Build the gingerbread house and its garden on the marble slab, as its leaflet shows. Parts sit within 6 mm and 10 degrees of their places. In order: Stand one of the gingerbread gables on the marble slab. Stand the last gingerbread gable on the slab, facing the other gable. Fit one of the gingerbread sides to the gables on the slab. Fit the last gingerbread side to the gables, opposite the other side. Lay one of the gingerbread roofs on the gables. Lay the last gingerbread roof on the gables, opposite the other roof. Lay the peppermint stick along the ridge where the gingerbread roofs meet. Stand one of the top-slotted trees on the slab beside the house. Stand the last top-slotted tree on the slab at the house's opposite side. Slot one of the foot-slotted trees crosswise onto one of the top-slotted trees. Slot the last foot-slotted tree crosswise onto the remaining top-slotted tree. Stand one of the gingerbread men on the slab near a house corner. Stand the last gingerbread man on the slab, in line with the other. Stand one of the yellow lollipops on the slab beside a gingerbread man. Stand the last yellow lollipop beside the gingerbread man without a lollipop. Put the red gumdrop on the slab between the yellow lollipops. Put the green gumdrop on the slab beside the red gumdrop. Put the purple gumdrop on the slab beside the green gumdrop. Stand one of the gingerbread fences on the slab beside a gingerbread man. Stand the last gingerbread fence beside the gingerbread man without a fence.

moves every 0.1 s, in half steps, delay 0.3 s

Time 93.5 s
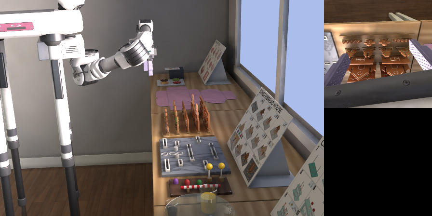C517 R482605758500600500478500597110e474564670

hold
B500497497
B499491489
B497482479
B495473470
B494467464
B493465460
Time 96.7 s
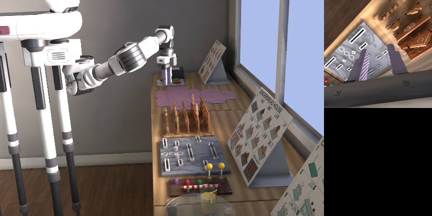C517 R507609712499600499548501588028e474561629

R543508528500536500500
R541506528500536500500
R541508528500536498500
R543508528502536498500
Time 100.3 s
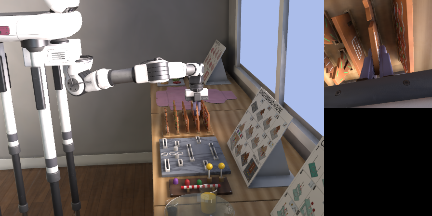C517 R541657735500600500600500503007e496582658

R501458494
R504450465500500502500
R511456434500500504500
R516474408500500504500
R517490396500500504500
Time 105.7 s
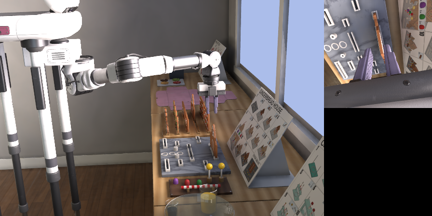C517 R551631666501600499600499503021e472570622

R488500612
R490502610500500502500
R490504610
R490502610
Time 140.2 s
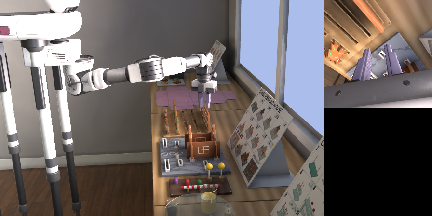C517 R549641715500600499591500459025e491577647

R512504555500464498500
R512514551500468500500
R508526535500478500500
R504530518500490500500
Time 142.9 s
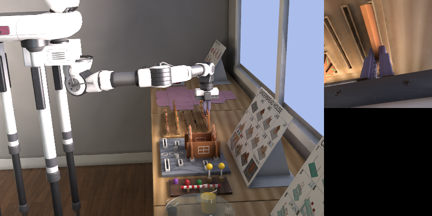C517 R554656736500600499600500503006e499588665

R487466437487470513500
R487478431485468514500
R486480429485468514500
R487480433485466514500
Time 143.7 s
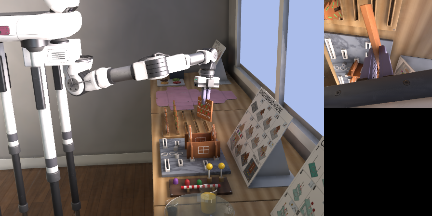C517 R549637715489598483592516535006e495577657

R489478437485468514500e484466486
R489480435485466514500e486476481
R489480437485466514500
R491480437485468514500
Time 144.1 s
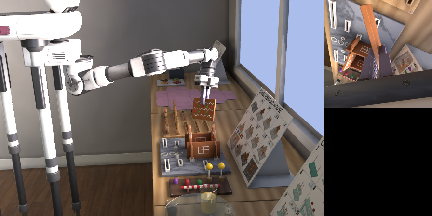C517 R547633701485594469578530554006e493571654

R491480437485468514500
R491480437485468514500
R491478437485466514500
R491478435485466514500
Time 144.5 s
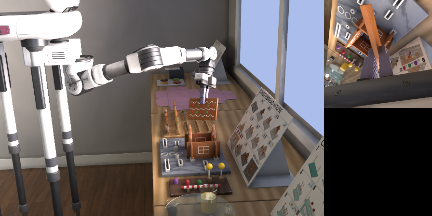C517 R545628687486588456559544568006e489566649

R491480435485468514500
R491486435485468514500
R491496433485468514500
R493514430485468514500
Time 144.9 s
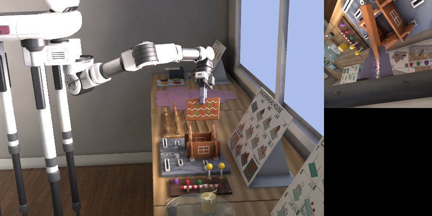C517 R543624673490582443536556575006e485561644

R493534434485468512500
R494562448489476509500
R496580466493484507500
R498572484
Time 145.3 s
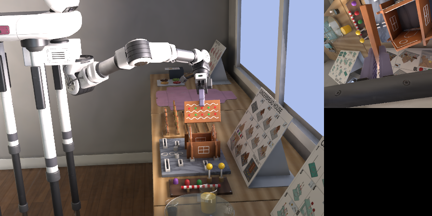C517 R541623658497574433511567574006e479558637

R500550496
R500526500
hold
hold
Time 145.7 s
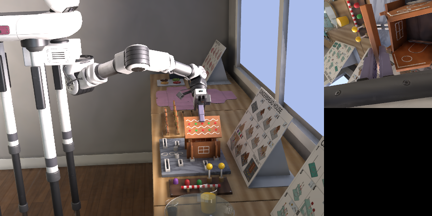C517 R540638650502570429498571570006e478563633

hold
R500512498
R500522496502500500500
R500522498
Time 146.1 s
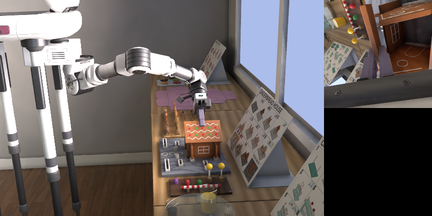C517 R540641650502570429498571570006e479565633

R500512498
R500508500
R500510498
hold
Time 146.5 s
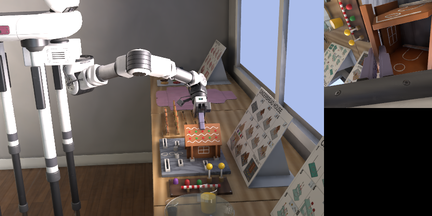C517 R540645650502571430498571571006e480567632

R500510498502500500500
hold
hold
R500504498
R500502498500500500514
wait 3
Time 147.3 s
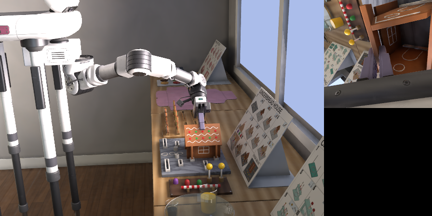C517 R540645650502570429498571570006e480567633

R500500500
hold
R500496504
R500484516
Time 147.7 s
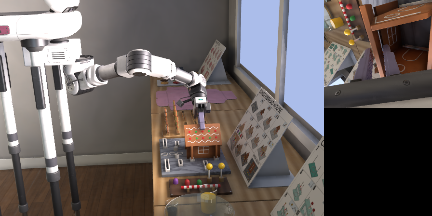C517 R540645649502570429498571570020e480567633

R499468530
R498450553
R498444571504504500504
R500464578510516499500
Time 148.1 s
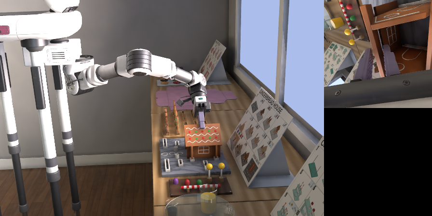C517 R540644651502570429498571570020e480566633

R504492578518526500500
R506512572522532500500
R505516566522532500500
R505516562522532500500e521518530
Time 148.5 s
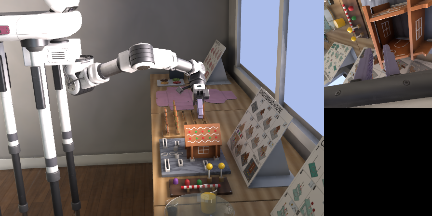C517 R540634665500573431502569573020e483563640

R505516562522532500500e517508530
R505514562522532500500
R507516562522532500500
R506516560522532500500
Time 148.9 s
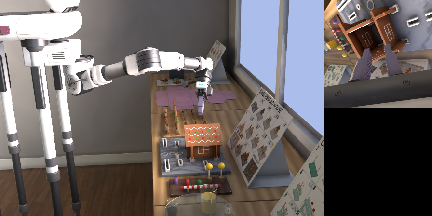C517 R541637679485583446520556580024e489568647

R506514558522530498500
R506512558522530498500
R506512558522532500500
R506514558522532500500
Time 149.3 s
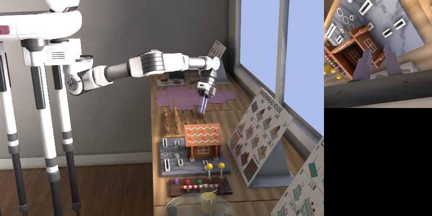C517 R542640693474590465540543581024e492573652

R508512557522532498500
R508512557522532498500
R508510557524532499500
R510512557524532499500
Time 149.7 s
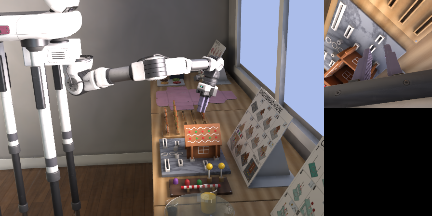C517 R543643705469594486559530575024e494578653

R512510557522532500500
R510510557522532500500
R510510559522532498500e501534492
R510512559522532498500
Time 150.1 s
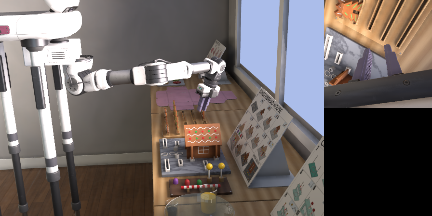C517 R545646718470595510576518562024e495583653

R513510561522532500500
R513510561522532500500
R513510561522532498500
R515510561522532498500
